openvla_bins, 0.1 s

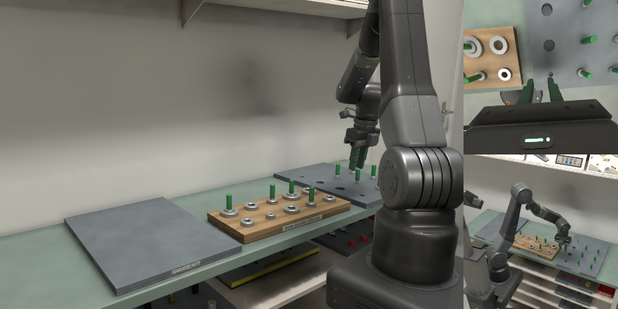R 393 34 1170, -8 94 33, 82 -13 57, 29. Base. Camera 420, 0 -97 -23

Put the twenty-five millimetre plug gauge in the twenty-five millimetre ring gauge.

144 125 138 128 128 128 66 128 128 128
